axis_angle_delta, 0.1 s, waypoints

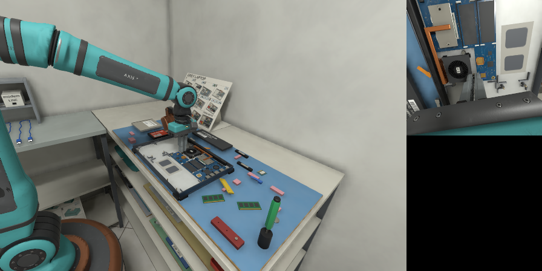R 595 24 45, 0 0 -100, -95 -30 0, 5. Camera 328 -593 431, 46 78 -43, 87 -49 5

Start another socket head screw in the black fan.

position: 0.0 0.0 -0.1; rotation: 0.00 0.00 -1.00 54.6; gripper: 0.0
